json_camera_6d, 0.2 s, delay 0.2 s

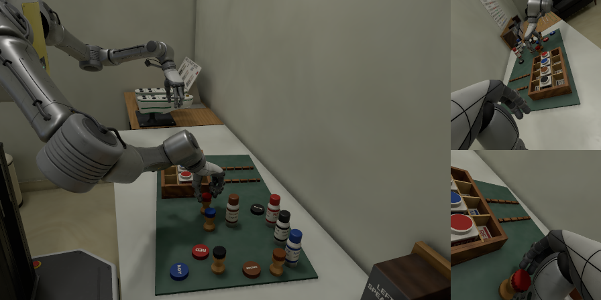R -59 145 989, -7 90 43, 76 -23 61, 37, tips 14 23 134, 25 77 136, 7 76 135, -11 44 71. L -241 -219 1411, -8 90 43, -63 -38 68, 60, tips 12 -13 134, 26 -89 136, 7 -89 135, -11 -44 71. Base. Camera 636, 7 -90 -43
{"right": {"position": [-0.059, 0.145, 0.989], "rotation": [-0.649, -0.368, 0.666, 0.757, -0.229, 0.612], "gripper": 0.037, "thumb": [0.014, 0.023, 0.134], "index": [0.025, 0.077, 0.136], "middle": [0.007, 0.076, 0.135], "ring": [-0.011, 0.044, 0.071]}, "left": {"position": [-0.241, -0.219, 1.411], "rotation": [-0.769, 0.220, -0.600, -0.635, -0.375, 0.675], "gripper": 0.060, "thumb": [0.012, -0.013, 0.134], "index": [0.026, -0.089, 0.136], "middle": [0.007, -0.089, 0.135], "ring": [-0.011, -0.044, 0.071]}, "base": [0.000, 0.000, 0.000]}

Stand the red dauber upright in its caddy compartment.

{"right": {"position": [-0.060, 0.150, 0.991], "rotation": [-0.649, -0.367, 0.667, 0.758, -0.230, 0.611], "gripper": 0.024, "thumb": [0.015, 0.028, 0.134], "index": [0.025, 0.068, 0.136], "middle": [0.007, 0.068, 0.135], "ring": [-0.011, 0.044, 0.070]}, "left": {"position": [-0.241, -0.219, 1.411], "rotation": [-0.769, 0.220, -0.600, -0.635, -0.375, 0.676], "gripper": 0.060, "thumb": [0.013, -0.013, 0.134], "index": [0.026, -0.089, 0.135], "middle": [0.007, -0.089, 0.135], "ring": [-0.011, -0.044, 0.072]}, "base": [0.000, 0.000, 0.000]}
